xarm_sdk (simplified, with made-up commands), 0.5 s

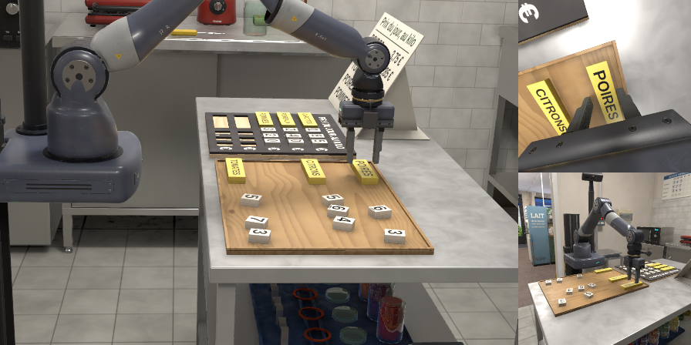R 656 25 47, 1 1 -100, 100 1 1, 46. Base. Camera 267 -1739 594, 9 95 -31, 100 -8 4
arm.set_servo_cartesian([656.0, 24.9, 46.6, 179.7, -0.3, 90.4])
arm.set_gripper_position(354)
base.move(0.0, 0.0, 0.0)

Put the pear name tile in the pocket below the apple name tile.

arm.set_servo_cartesian([658.6, 25.9, 28.8, 179.7, -0.3, 90.4])
base.move(0.1, 0.0, 0.0)
